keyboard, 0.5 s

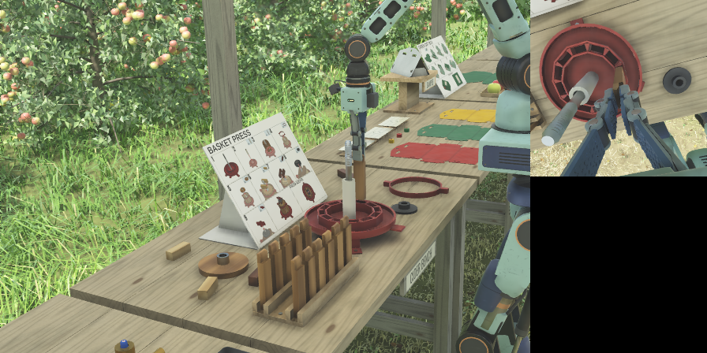R 222 503 1708, -1 100 0, 51 1 86, 7. Base. Camera 1509, -2 31 95, 100 6 0

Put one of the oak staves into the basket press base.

> a1 f8 k1 x7
